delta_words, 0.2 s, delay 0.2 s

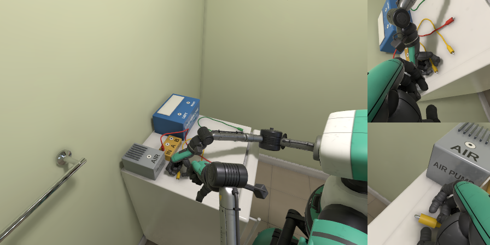R -29 697 485, -4 92 -40, -99 3 16, 13, tips 17 27 107, 18 67 108, 6 43 75, -10 40 66, -21 39 60. L 39 521 313, -38 92 -7, -12 -13 -98, 14, tips 17 -26 107, 17 -67 108, 6 -43 74, -10 -40 66, -21 -39 60. Base. Camera 1553, -1 63 78, 100 1 0

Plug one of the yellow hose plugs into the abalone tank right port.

R down 9 open 1i500500500m500500500r500500500l500500500 L right 0 close 1t500500500i500500500m500500500r500500499l500500500 B500500500
